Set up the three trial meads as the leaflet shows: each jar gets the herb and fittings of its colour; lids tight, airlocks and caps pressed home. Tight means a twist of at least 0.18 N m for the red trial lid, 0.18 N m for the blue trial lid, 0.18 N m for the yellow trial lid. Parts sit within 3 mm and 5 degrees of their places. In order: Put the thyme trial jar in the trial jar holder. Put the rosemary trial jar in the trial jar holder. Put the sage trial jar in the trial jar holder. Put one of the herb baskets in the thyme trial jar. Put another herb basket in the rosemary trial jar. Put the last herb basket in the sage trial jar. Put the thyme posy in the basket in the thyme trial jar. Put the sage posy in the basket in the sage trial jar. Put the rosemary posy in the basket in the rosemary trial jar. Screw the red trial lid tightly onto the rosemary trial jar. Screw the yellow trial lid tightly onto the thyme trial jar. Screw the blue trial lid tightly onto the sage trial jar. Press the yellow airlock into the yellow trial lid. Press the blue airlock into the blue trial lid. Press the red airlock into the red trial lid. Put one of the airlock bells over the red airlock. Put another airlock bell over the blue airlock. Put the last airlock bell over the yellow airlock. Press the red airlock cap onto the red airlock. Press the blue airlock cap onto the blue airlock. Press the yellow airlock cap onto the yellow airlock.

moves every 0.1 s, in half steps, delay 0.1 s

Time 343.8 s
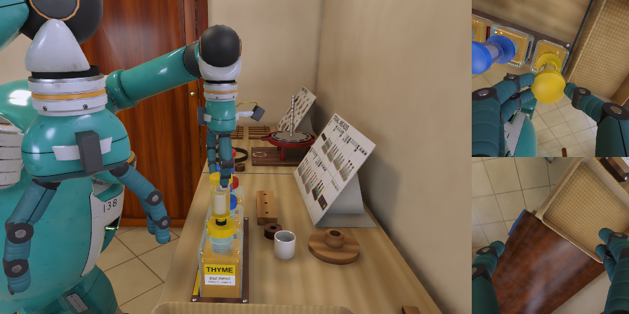C520 R464555324500600500578500563121t500430646i512569647m488568647e397517296 L493564400500600500525500403035t500525645i512473646m488473646e477515472

L498508500
L500510500
L500512500
L500512500
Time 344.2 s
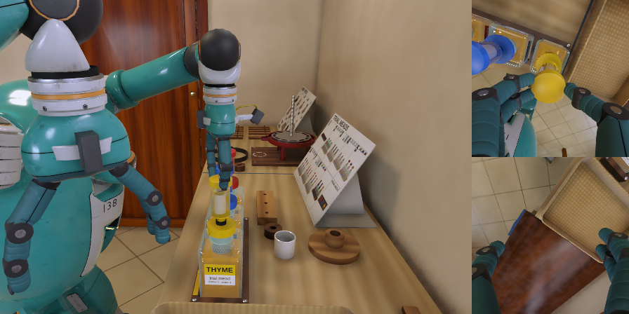C520 R464555324500600500578500563121t500430646i512569647m488568647e397517296 L493566400500600500525500403035t500525645i512473646m488473646e477516472

L500510500
L500510500
L500512500
L500512500
